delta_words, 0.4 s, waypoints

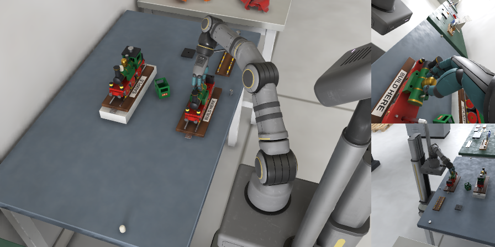R 45 925 1037, 0 100 0, -50 0 -87, 16, tips 12 24 104, 21 52 105, 5 54 105. Base. Camera 1061, -1 74 68, 100 1 0

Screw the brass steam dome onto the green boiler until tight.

R up 1 cw 56 close 14t502514496i498493498m500493498 B500500500
